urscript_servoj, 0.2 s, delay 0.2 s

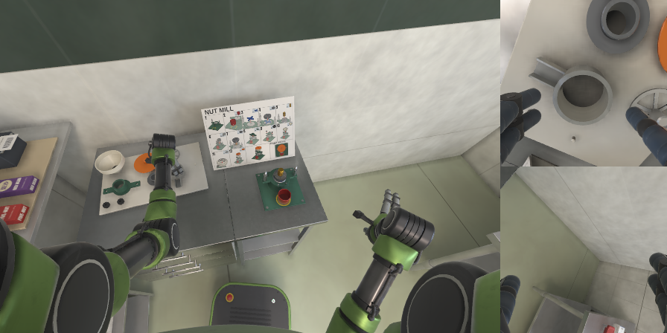R joints 29 -21 141 0 -108 0, 388 -391 247, 69 -38 -62, 55 -30 78, 126, tips 0 -75 146, 12 74 147, -12 74 147. L joints 14 20 73 -21 -59 -145, 626 393 84, 0 0 -100, 73 69 0, 86, tips 0 52 146, 12 -51 147, -12 -51 147. Torso joints 825. Base. Camera 103 5 918, 54 4 -84, 7 -100 0
servoj([0.5103, -0.3589, 2.4544, 0.0010, -1.8933, -0.0079]) # right
rq_move(0) # right
set_thumb([0.000, -0.075, 0.146]) # right
set_index([0.012, 0.074, 0.147]) # right
set_middle([-0.012, 0.074, 0.147]) # right
servoj([0.2462, 0.3477, 1.2777, -0.3742, -1.0216, -2.5334]) # left
rq_move(81) # left
set_thumb([0.000, 0.052, 0.146]) # left
set_index([0.012, -0.051, 0.147]) # left
set_middle([-0.012, -0.051, 0.147]) # left
set_torso([0.825])
set_base([0.000, 0.000, 0.0000])

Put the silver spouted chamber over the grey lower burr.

servoj([0.2439, 0.3505, 1.2368, -0.3844, -0.9875, -2.5144]) # left
rq_move(80) # left
set_thumb([0.000, 0.053, 0.146]) # left
set_base([0.000, 0.000, 0.0001])
